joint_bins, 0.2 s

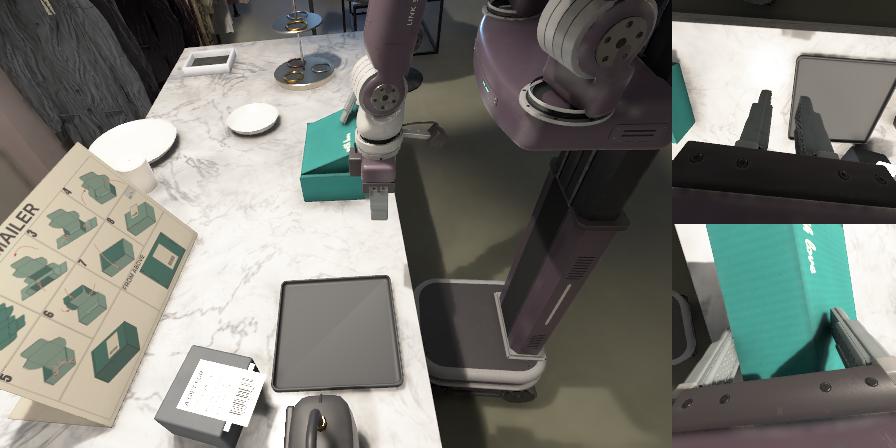R joints 0 12 80 87 132 40 -52, 389 -82 113, 44 48 -76, 85 3 52, 94. L joints 16 18 33 116 0 14 -16, 339 270 183, 0 0 -100, 0 100 0, 27. Torso joints 934. Base. Camera 325 761 663, 13 -68 -73, -99 -10 -8

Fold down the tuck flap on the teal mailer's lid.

128 121 126 136 126 127 130 255 128 128 128 128 128 128 128 74 128 128 128 128
